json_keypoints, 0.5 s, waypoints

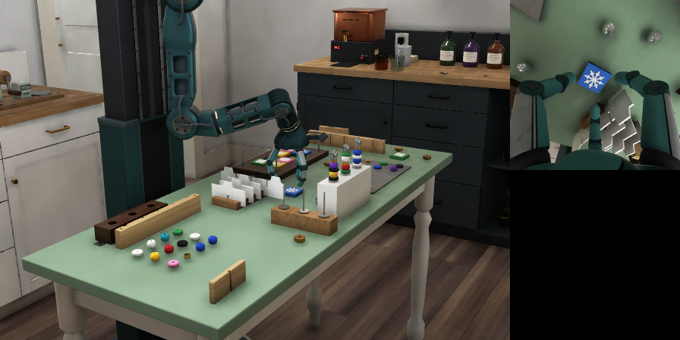R 271 224 52, 0 0 -100, 13 -99 0, 69, tips 0 -42 152, 37 21 152, -37 21 153. Base. Camera 1330 -1225 644, -61 74 -30, 77 63 -2
{"arm": {"points": [271.4, 224.4, 172.0, 265.5, 268.4, 51.9, 277.2, 180.2, 52.0], "thumb": [0.0, -42.5, 152.4], "index": [37.2, 21.5, 152.4], "middle": [-37.2, 21.5, 152.5]}, "base": [0.0, 0.0, 0.000]}

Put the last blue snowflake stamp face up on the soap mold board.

{"arm": {"points": [271.3, 224.5, 144.5, 264.7, 268.6, 24.5, 277.4, 180.1, 24.6], "thumb": [0.0, -42.7, 152.4], "index": [37.3, 21.8, 152.5], "middle": [-37.3, 21.8, 152.6]}, "base": [-0.1, 0.0, 0.000]}
